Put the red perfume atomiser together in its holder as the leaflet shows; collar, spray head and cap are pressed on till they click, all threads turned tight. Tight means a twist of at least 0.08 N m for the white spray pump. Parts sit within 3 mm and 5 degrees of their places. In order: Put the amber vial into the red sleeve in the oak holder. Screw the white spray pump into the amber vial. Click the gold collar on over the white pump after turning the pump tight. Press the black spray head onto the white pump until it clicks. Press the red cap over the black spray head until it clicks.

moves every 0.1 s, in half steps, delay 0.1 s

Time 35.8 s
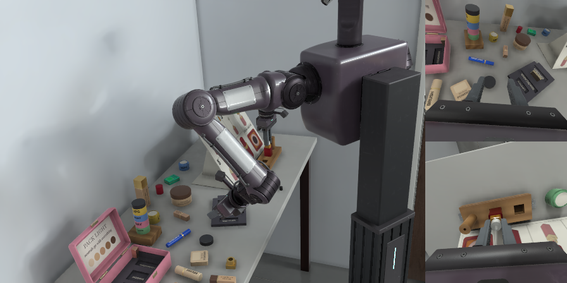C524 R540720719501600500444500417020e603634685 L483705566445565552558485580046e480601527

R502502500500612500500 L517518473493466486500
R502502500500612500500 L517518473493466486500
R502502499501610502500 L515518471491466485500
R504502499501608502500e504510499 L517518471491468485500
R504502501500600502500 L516516475493472486500
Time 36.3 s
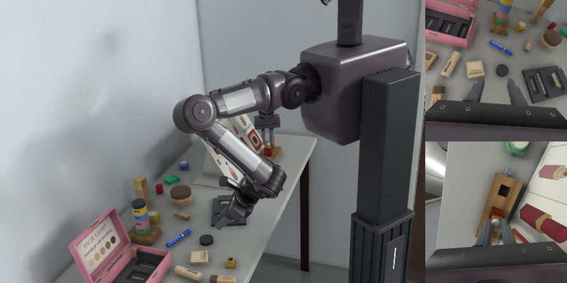C524 R540721719500600500400500506020e604638684 L487711559442576528527486595046e479605527

R504502501500590500500 L515514479495474488500
R502500499502576500500e501524488 L513512481496476491500
R500500498501560502500e506544477 L512510484496482493500
R502500499500548502500e506554467 L509506488498486493500
R504500499500542502500e503554462 L509506490498488493500
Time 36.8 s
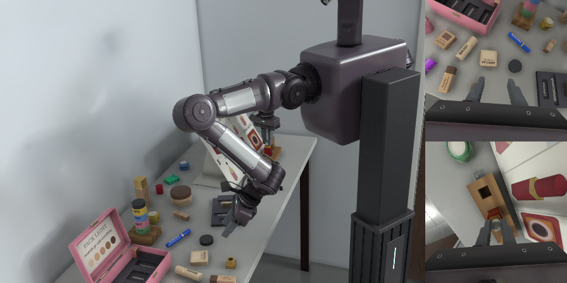C524 R540721719500600500428500570020e604643681 L490715553445583512505489599046e479604527

R504500499500542500500 L509508488497488495500
R502500499502544500500 L509508488497486495500
R502500500502566500500 L515514483496480491500
R504500501500594502500 L518520476493472486500
R506500499500604502500 L519524474494468484500
